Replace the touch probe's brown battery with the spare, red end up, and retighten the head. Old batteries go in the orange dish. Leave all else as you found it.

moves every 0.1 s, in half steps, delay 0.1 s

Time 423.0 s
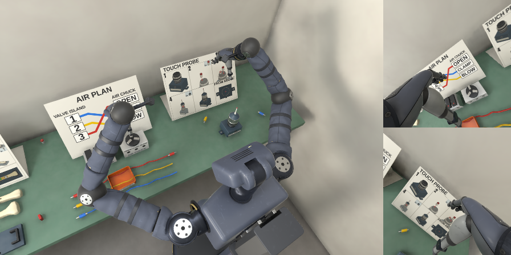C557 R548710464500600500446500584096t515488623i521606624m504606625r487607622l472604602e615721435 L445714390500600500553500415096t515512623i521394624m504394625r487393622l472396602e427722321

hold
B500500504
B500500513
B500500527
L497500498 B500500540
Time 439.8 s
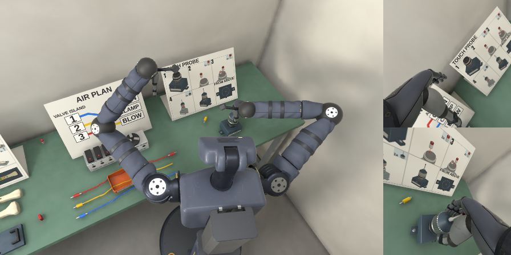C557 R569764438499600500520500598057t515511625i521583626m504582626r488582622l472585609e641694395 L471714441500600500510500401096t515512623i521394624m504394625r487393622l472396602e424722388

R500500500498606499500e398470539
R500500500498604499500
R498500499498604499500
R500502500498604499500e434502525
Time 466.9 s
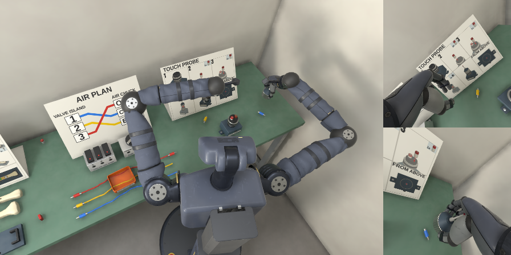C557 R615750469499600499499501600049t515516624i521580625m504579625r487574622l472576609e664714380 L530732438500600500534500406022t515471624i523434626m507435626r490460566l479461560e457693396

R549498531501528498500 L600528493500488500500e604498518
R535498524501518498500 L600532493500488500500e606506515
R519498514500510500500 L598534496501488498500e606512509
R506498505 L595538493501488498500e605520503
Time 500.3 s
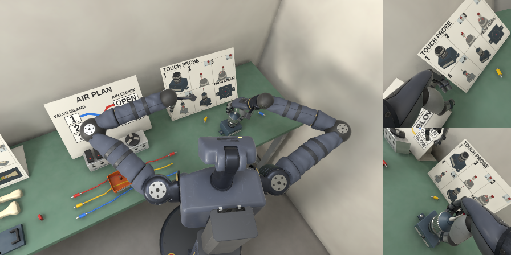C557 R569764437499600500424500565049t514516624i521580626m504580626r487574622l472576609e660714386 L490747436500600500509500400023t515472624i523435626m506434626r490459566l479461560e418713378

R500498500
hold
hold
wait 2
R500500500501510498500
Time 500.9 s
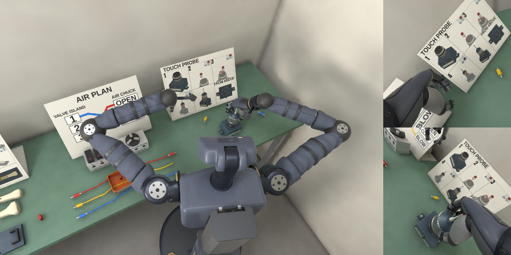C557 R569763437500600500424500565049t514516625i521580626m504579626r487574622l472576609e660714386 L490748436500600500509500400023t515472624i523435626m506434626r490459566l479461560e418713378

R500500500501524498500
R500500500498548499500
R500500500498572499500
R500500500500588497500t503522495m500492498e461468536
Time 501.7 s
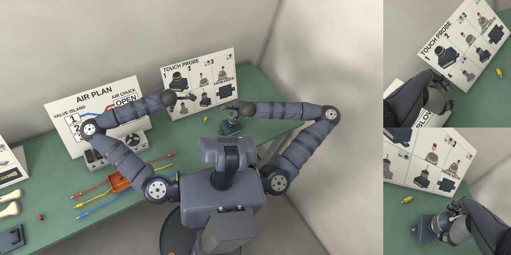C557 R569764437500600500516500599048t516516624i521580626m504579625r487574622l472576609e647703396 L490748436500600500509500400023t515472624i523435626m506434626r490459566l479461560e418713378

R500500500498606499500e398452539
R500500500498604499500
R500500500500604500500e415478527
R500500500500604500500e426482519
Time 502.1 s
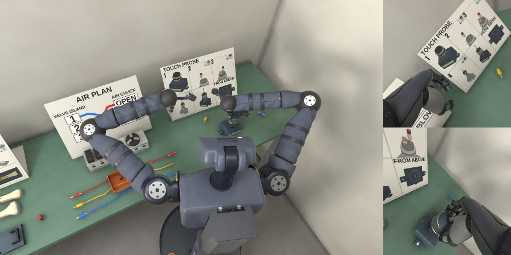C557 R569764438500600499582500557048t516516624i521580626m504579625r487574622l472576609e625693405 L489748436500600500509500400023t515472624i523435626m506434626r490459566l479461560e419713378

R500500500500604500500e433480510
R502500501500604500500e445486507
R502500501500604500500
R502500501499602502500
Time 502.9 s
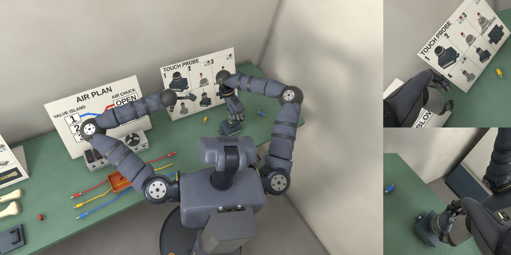C557 R569764438500600500563500422048t515516624i521580626m504579625r487574622l472576609e609693411 L490748436500600500509500400023t515472624i523435626m506434626r490459566l479461560e418713378

R501500498502508501500t501500500i500500501m500499500
Rt500499500i500502500m500502500r500502500l500502500
Rt500498500i500503500m500503500r500503500l500503500
Rt500498500i500504500m500504500r500504500l500504500
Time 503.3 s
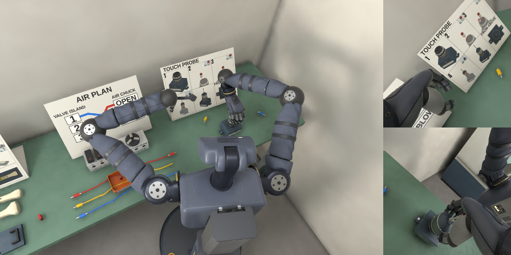C557 R569764438500600500557500418053t515513624i522582626m504580625r487575622l472577609e610694411 L489748436500600500509500400023t515472624i523435626m506434626r490459566l479461560e418713378

Ri500502500m500502500r500503500l500503500
Ri500499500
R500500500500496500500t500498500r500505500l500505500
R500500500500486500500t500499500
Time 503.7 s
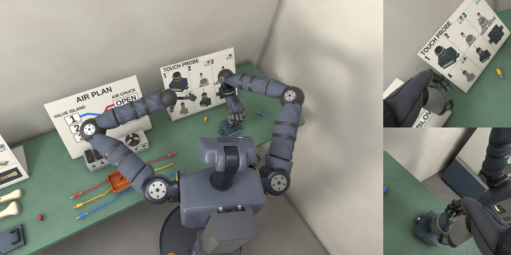C557 R569764438500600500558500418056t515512624i522583626m504583625r487579622l472580609e610694411 L490748436500600500509500400023t515472624i523435626m506434626r490459566l479461560e418713378

R498500499500460500500
R498498499500426500500
R498498499500404500500e499486492
R500498497500396500500
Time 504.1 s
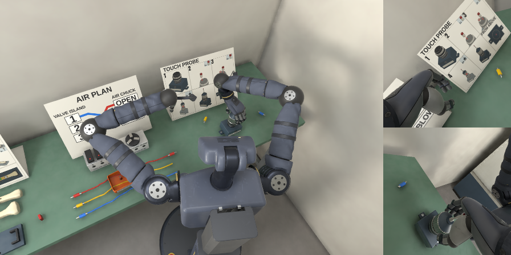C557 R569764438499600500586501449057t515511624i522583626m504583625r487583622l472584609e609693411 L489748436500600500509500400023t515472624i523435626m506434626r490459566l479461560e418713378

R501500498500396500500
R501500498500398500500e533486480
R501500498500398500500
R498498499500396500500
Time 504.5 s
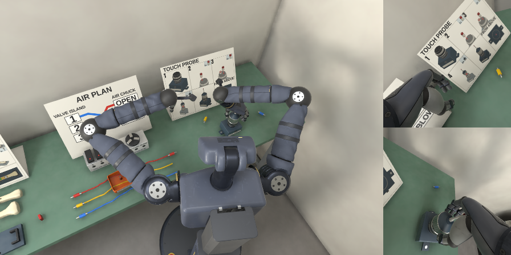C557 R569764438500600499596501526057t515511624i522583626m504583625r487583622l472584609e614690407 L490748436500600500509500400023t515472624i523435626m506434626r490459566l479461560e418713378

R500498500500396500500e573506472
R501500498500396500500
R502500497500396500500i499499499
R503500500502398501500e599542454
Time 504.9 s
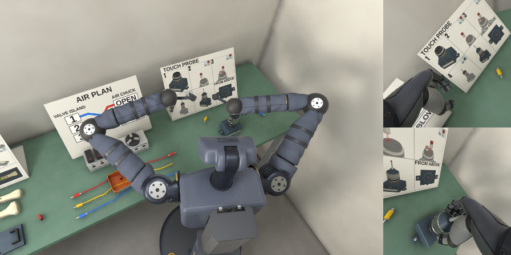C557 R569764437500600499547501588057t515511624i522583626m504583625r487583622l472584609e630692401 L489748436500600500509500400023t515472624i523435626m506434626r490459566l479461560e418713378

R503500500502398501500
R501500498500400500500
R503502500499404502500
R502502501499412502500e552550464
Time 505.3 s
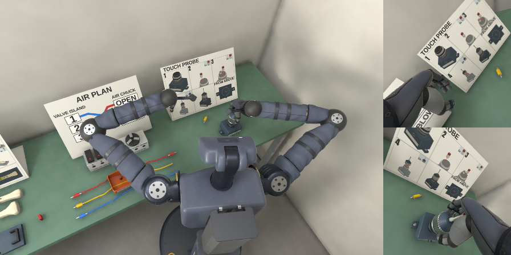C557 R569763437501600500471500596057t515511624i521583625m504583625r487583622l472584609e651703392 L490748436500600500509500400023t515472624i523435626m506434626r490459566l479461560e418713378

R502500501499420502500i501499501
R502498501499440502500
R500500503499466502500t500504500m500497500r500497500l500497500
R500502500499494502500t500511500i499500500m500489500r500489500l500490500
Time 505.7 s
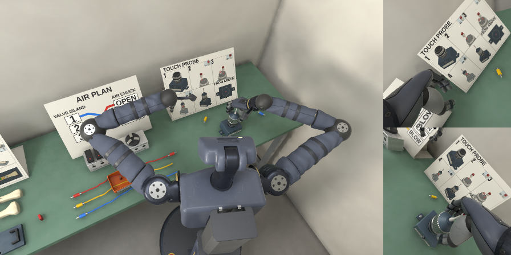C557 R569763437501600500427500568057t515511624i521582626m504583625r487583622l472584609e659712386 L490748436500600500509500400023t515472624i523435626m506434626r490459566l479461560e418713378

R500500500500516500500t500506500i499497500m500499500r500495500l500496500
R500500500500544500500t501512498i500493499m501498499r500498500l501499500
R498502499500568500500t502520496i500488498m501495498
R498500499500582500500t502522496m500493498
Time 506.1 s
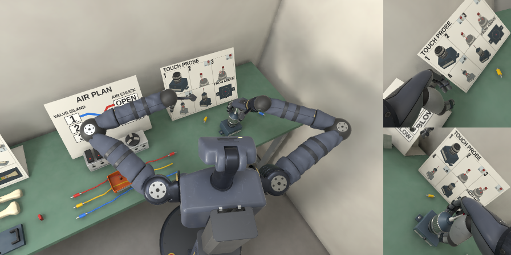C557 R569764437501600500443500582050t514516624i521581626m504581625r487577622l473579609e659711387 L490748436500600500509500400023t515472624i523435626m506434626r490459566l479461560e418713378

R497500500500592500500t503522496i499486499m500491499r500498500l500497500
R497500500500598500500
R499500502500602500500
R499500502498604499500i499486498
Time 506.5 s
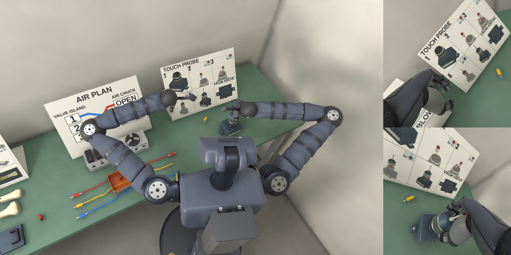C557 R569764437500600500510500599049t514517624i521581626m504580625r487575622l473576609e648702394 L490748436500600500509500400023t515472624i523435626m506434626r490459566l479461560e418713378

R499500502498606499500e393450543
R499500502498606499500
R500500500498604499500e412478531
R500500500498604499500
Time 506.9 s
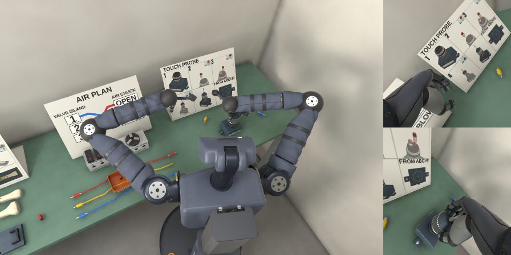C557 R569764438499600500579501562049t515516624i521580626m504580625r487575622l473576609e626692404 L489748436500600500509500400023t515472624i523435626m506434626r490459566l479461560e419713378

R500500500498606499500t503523495i499487498e430492520
R500500500498606499500
R500500500498604499500e464508515
R502500501499604502500
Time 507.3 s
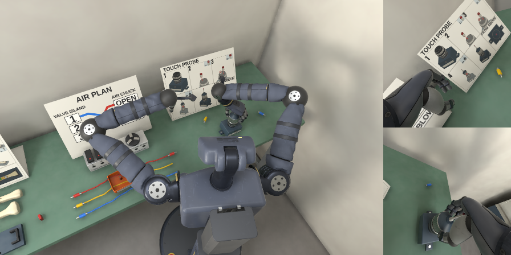C557 R569764438500600500599500486049t515516624i521580626m504580626r487575622l473576609e612691409 L489748436500600500509500400023t515472624i523435626m506434626r490459566l479461560e418713378

R502500501500604500500
R503500500500592500500e502510507
R503500500500560500500
R501498498500532500500t502515498i499491499m500495499
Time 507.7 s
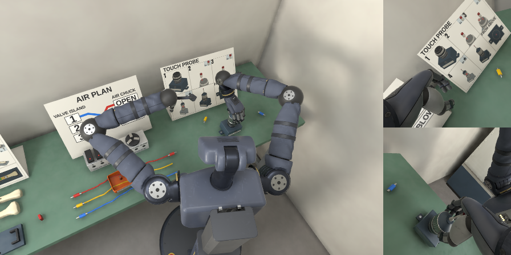C557 R569764438500600500565500424049t515516624i521580626m504580626r487575622l473576609e609694411 L489748436500600500509500400023t515472624i523435626m506434626r490459566l479461560e418713378

Rt501504500i500498500m500499500
R501500498502502501500t500499500i500501500m500501500r500501500l500501500
R501500498502500501500t500498500i500503500m500503500r500503500l500503500
Rt500498500i500504500m500504500r500504500l500504500
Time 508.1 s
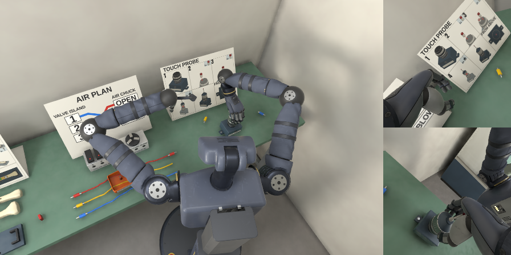C557 R569764438500600500557500418052t515514624i521581626m503581626r487575622l473577609e610694411 L489748436500600500509500400023t515472624i523435626m506434626r490459566l479461560e418713378

Ri500503500m500503500
Rt500499500i500499500m500501500r500502500
Rm500499500
hold
Rt500499500r500504500l500504500
R497500500
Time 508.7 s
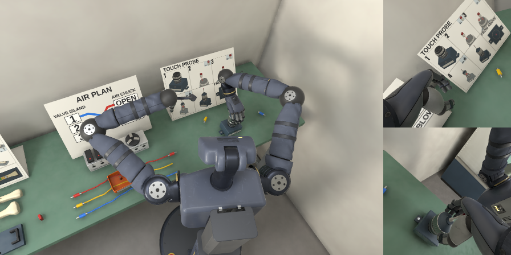C557 R569764438500600500557500418056t515512624i521583626m503583626r487579622l473580609e610694411 L489748436500600500509500400023t515472624i523435626m506434626r490459566l479461560e418713378

Rl500504500
R500500500
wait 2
R500500500500494500500
R500500500500482500500m501500500
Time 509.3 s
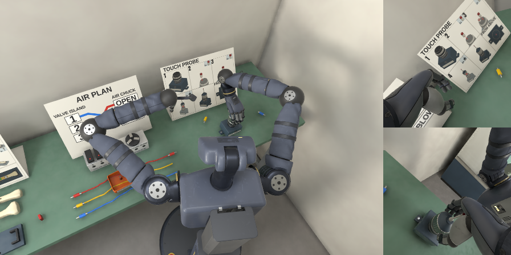C557 R569764438500600500557500418056t515511624i521583626m503583626r487583622l472585609e610694411 L490748436500600500509500400023t515472624i523435626m506434626r490459566l479461560e418713378

R498500499500454500500
R500500497500420500500
R501498498500400500500e498484489
R500498500500396500500
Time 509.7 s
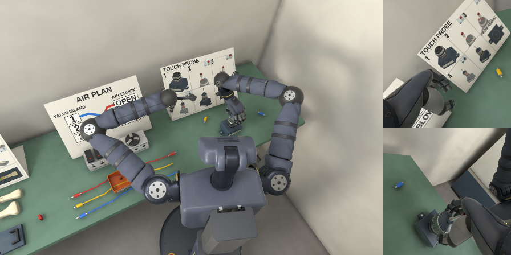C557 R569764438499600500583501444057t515511624i521583626m504583626r487583622l472585610e609694411 L489748436500600500509500400023t515472624i523435626m506434626r490459566l479461560e418713378

R498498499500396500500
R501500498500396500500e537486480
R501500498501398498500
R501500498500398500500
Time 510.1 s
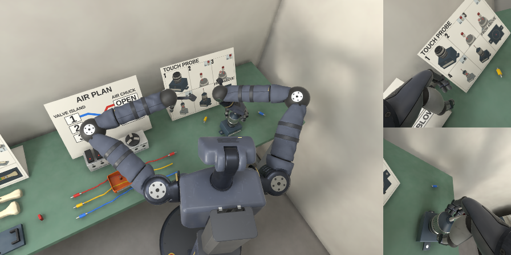C557 R569764438500600499598501521057t515511624i521583626m504583626r487583622l472585610e615690407 L489747436500600500509500400023t515472624i523435626m506434626r490459566l479461560e418713378

R501500498500396500500e578510469
R501500498500396500500
R501500498500398500500
R503500500500398500500e601544455
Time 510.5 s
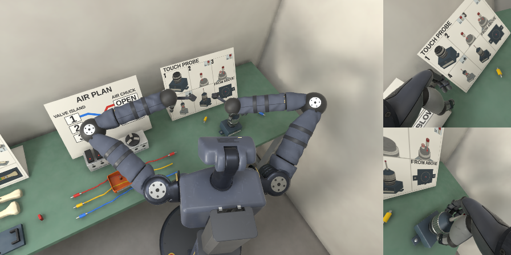C557 R569764438501600499552500585057t515511624i521583626m504583626r487583622l472585610e631692401 L489748436500600500509500400023t515472624i523435626m506434626r490459566l479461560e418713378

R503500500499398502500
R501500498499400502500
R502500501500406503500e568556456
R502500501500414503500
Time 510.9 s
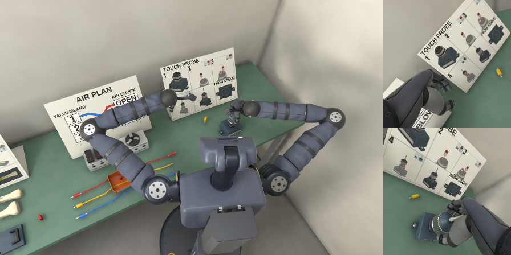C557 R569764437501600499477501597057t515511624i521583626m504583626r487583622l472585610e652704391 L490747436500600500509500400023t515472624i523435626m506434626r490459566l479461560e418713378

R502500501499424502500
R500500503499446502500
R500500503499470502500t500504500i500496500m500495500r500496500l500497500
R502500501500496500500t500511500i500489500m500489500r500490500l500489500
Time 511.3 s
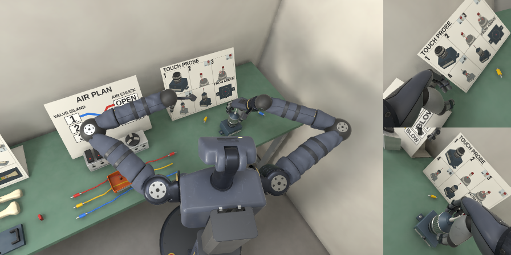C557 R569764437501600500428500570057t515511624i521583626m504583626r487583622l472585610e659712387 L490748436500600500509500400023t515472624i523435626m506434626r490459566l479461560e418713378

R500500500500520500500t500506499i500497499m500498499r500494500l500494500
R500502497500546500500t501513498i499494499m500499499e488476503
R501502498500568500500t502522496i499490498m500497498
R500500500500582500500i499488499m500494499e464474531
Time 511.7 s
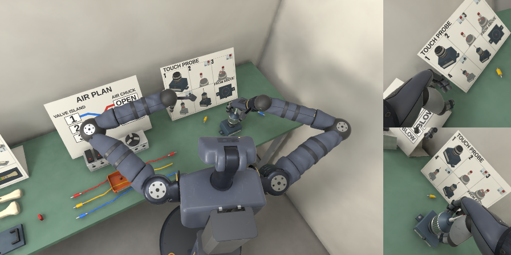C557 R569764438501600500438500579050t514515624i522580625m504580625r487576622l472578610e658711387 L490748436500600500509500400023t515472624i523435626m506434626r490459566l479461560e418713378

R497500500500592500500t503522496i499485498m500491498r500498499l500498500
R499500502500600500500
R499500502500604500500r500498500e408442553
R497500500498604499500m500492499
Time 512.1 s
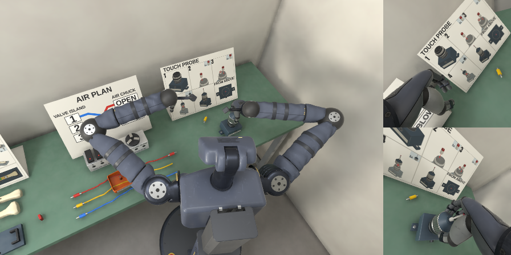C557 R569764437500600500502500600049t515516624i521580625m504579625r487574621l472577610e647703395 L490748436500600500509500400023t515472624i523435626m506434626r490459566l479461560e418713378

R499500502498604499500e396448539
R499500502498606499500
R500500500498606499500e411478529
R500500500498604499500
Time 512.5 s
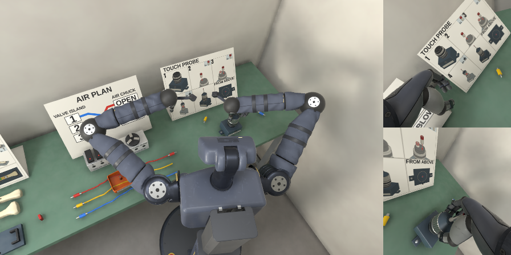C557 R569764438500600500573500568049t515516624i521580625m504579625r487574622l472576610e626693404 L489748436500600500509500400023t515472624i523435626m506434626r490459566l479461560e418713378

R500500500500604500500e436492519
R500500500500606500500
R500500500500604500500e464508515
R500500500500604500500
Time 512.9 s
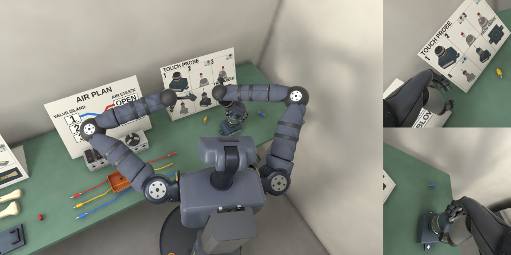C557 R569764438500600500600500494048t515516624i521580625m504579625r487574622l472576610e612691409 L489747436500600500509500400023t515472624i523435626m506434626r490459566l479461560e418713378

R500500500500604500500
R502500501499590502500e505512506
R500500500499558502500
R500500500500528500500t501514498i500491499m500496499
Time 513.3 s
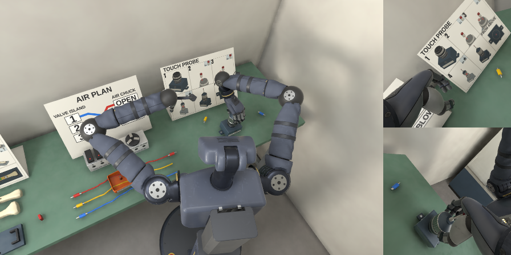C557 R569764438500600500568500426048t515516624i521580625m504579625r487574622l472576610e610694411 L490748436500600500509500400023t515472624i523435626m506434626r490459566l479461560e418713378

R500500500500510500500t500502500i500499500m500499500
Rt500499500i500501500m500501500r500501500l500501500
Rt500498500i500502500m500502500r500503500l500503500
R500500500500500500500t500497500i500503500m500503500r500504500l500504500
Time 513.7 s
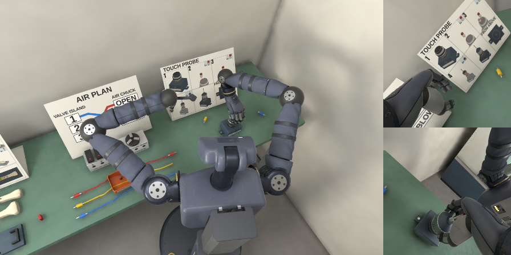C557 R569764438500600500557500418051t515514624i522581625m504580626r487574622l472576610e610695411 L489748436500600500509500400023t515472624i523435626m506434626r490459566l479461560e418713378

hold
Rt500497500i500501500m500501500r500503500l500504500
R500500500500496500500t500499500i500498500r500506500l500504500
R501500498500488500500l500504500
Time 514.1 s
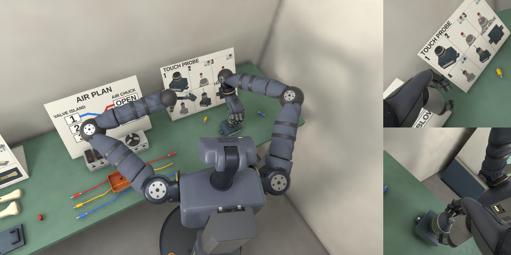C557 R569764438500600500557500418057t515512624i522584625m504583626r487578622l472581610e610695411 L489748436500600500509500400023t515472624i523435626m506434626r490459566l479461560e418713378

R500500497500468500500
R498498499502432501500
R498498499500406500500e496484492
R498498499500398500500
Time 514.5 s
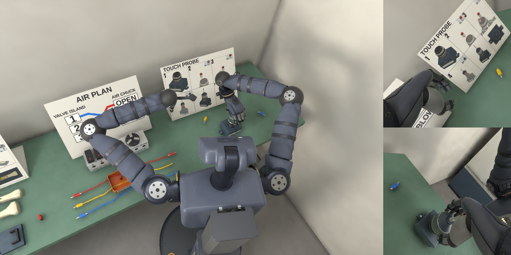C557 R569764438499600500578500438056t515511624i522582625m504583626r487583622l472585610e610694411 L490748436500600500509500400023t515472624i523435626m506434626r490459566l479461560e418713378

R500500500500396500500i499500500
R501500498500396500500e533486480
R501500498502396501500
R500500497502396501500
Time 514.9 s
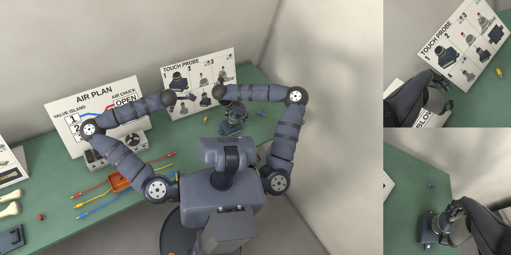C557 R569764438500600499599501513056t515511624i521582625m504583626r487583622l472585610e614691408 L489748436500600500509500400023t515472624i523435626m506434626r490459566l479461560e418713378

R501498498501398498500e569502471
R501500498501398498500
R501500498500396500500
R501500498499396502500e601540455
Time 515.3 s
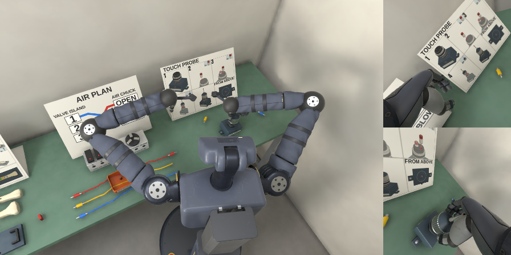C557 R569764438500600500559500580056t515511624i521583625m504583626r487583622l472585610e629692402 L489748436500600500509500400023t515472624i523435626m506434626r490459566l479461560e418713378

R503500500499398502500
R503500500500400500500
R502502501500404500500
R502500501499412502500e556550462
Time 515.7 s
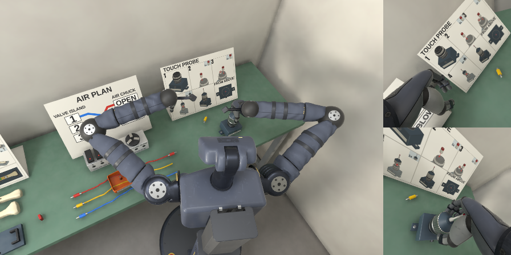C557 R569764437501600500484501599057t515511624i521583625m504583626r487583622l472585610e650703392 L490747436500600500509500400023t515472624i523435626m506434626r490459566l479461560e418713378

R502500501499418502500
R502500501500436503500
R502500501499460502500t500501500m500499500r500499500l500501500
R502500501499486502500t500509500i500491500m500490500r500491500l500492500
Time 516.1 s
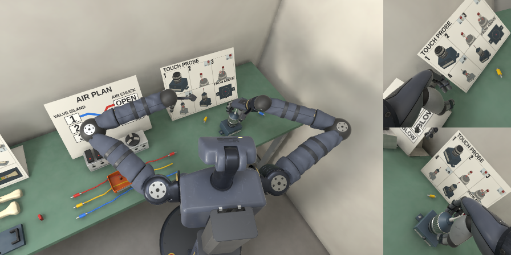C557 R569764437501600501430500572056t515511624i521583625m504583626r487583622l472585610e659712386 L490748436500600500509500400023t515472624i523435626m506434626r490459566l479461560e418713378

R499502502499510502500t500504500i500498500m500499500r500494500l500494500
R498502499500536500500t501510499i500495500m500498499l500495499e492480501
R501502498498562499500t502519497i500492499m500497498
R500500500500578500500t502522496i500489499m500494499e471474526
